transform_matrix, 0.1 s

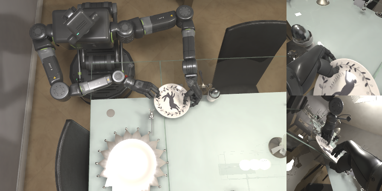R 424 369 777, 37 55 -75, 20 74 64, 22, tips 15 29 124, 23 67 125, 6 66 125, -10 40 65, -21 39 59. L 480 549 770, 45 -44 -78, -39 -88 27, 10, tips 16 -30 124, 16 -65 125, 6 -43 73, -10 -40 65, -22 -39 59. Camera 913 283 2131, -34 2 -94, 4 100 0
right matrix: -0.907 0.199 0.371 0.424 0.387 0.744 0.545 0.369 -0.167 0.638 -0.752 0.777; gripper: 0.022; thumb: 0.015 0.029 0.124; index: 0.023 0.067 0.125; middle: 0.006 0.066 0.125; ring: -0.010 0.040 0.065; little: -0.021 0.039 0.059
left matrix: 0.806 -0.387 0.447 0.480 -0.182 -0.881 -0.436 0.549 0.563 0.270 -0.781 0.770; gripper: 0.010; thumb: 0.016 -0.030 0.124; index: 0.016 -0.065 0.125; middle: 0.006 -0.043 0.073; ring: -0.010 -0.040 0.065; little: -0.022 -0.039 0.059

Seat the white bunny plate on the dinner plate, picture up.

right matrix: -0.907 0.200 0.371 0.425 0.387 0.744 0.545 0.371 -0.167 0.638 -0.752 0.775; gripper: 0.017; thumb: 0.015 0.031 0.123; index: 0.023 0.063 0.126; middle: 0.006 0.063 0.125; little: -0.021 0.040 0.059
left matrix: 0.806 -0.387 0.447 0.480 -0.181 -0.882 -0.436 0.546 0.563 0.270 -0.781 0.770; thumb: 0.016 -0.029 0.124; index: 0.015 -0.065 0.125; middle: 0.006 -0.043 0.075; ring: -0.010 -0.040 0.067; little: -0.021 -0.038 0.059
